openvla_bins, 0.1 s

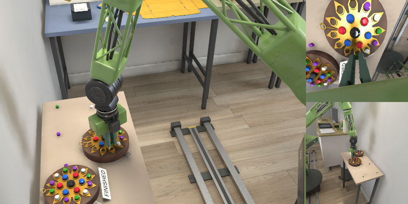R -139 142 1077, 0 78 63, 78 -39 49, 11. Camera 839, 0 -78 -63

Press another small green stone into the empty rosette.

128 131 130 128 128 128 0
